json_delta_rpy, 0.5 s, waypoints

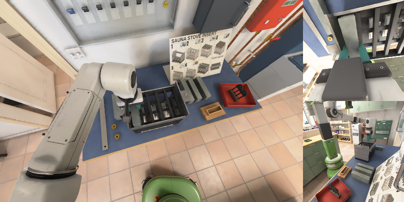R 667 284 205, 0 0 -100, 25 -97 0, 34. Camera 502 197 651, 41 1 -91, 3 -100 0

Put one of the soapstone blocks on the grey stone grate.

{"arm": {"position": {"x": 0.6, "y": 0.4, "z": -3.9}, "rotation": {"roll": 0.0, "pitch": -0.1, "yaw": 0.0}, "grip": 0.47}}
